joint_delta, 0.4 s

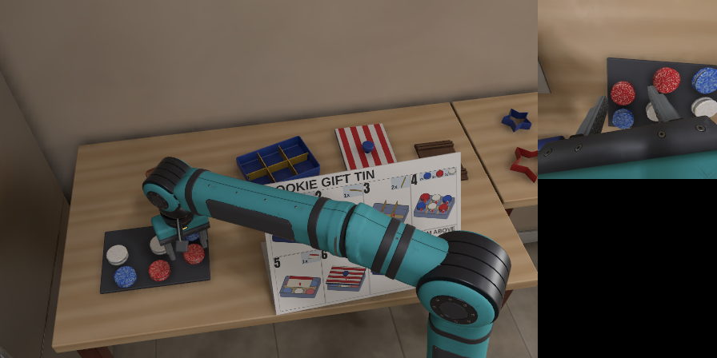R joints -65 4 97 0 79 39, 332 573 71, 0 0 -100, -43 90 0, 64. Base. Camera -329 339 1088, 65 4 -76, 2 -100 -3

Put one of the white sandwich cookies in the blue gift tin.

R500499500500500500500 B538564500
